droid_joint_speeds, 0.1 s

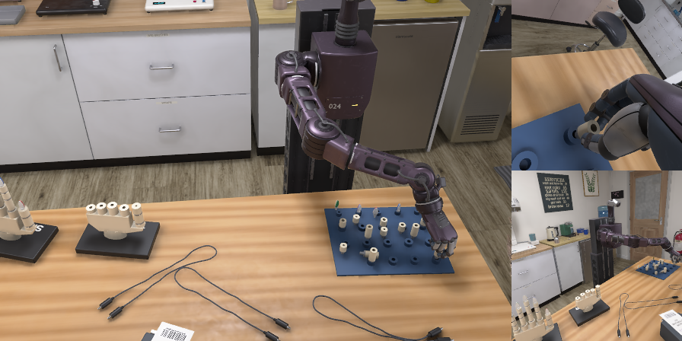R joints 84 -1 -95 64 60 -55 49, 594 150 912, 0 0 -100, 90 44 0, 9, tips 12 29 104, 20 51 105, 5 51 105, -8 34 50, -18 33 45. Torso joints 645. Base. Camera 1410 -391 1877, -77 7 -63, 9 100 0

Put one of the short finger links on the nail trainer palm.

[0.13, 0.66, 0.03, 0.96, -0.21, -0.22, 0.37, 1.00, 0.000, 0.000, 0.000, 0.000, 0.000, 0.000, 0.000, 0.000, 0.000, 0.000, 0.000, 0.000, -0.001, 0.010, -0.009, 0.000, 0.000, 0.000, 0.00]
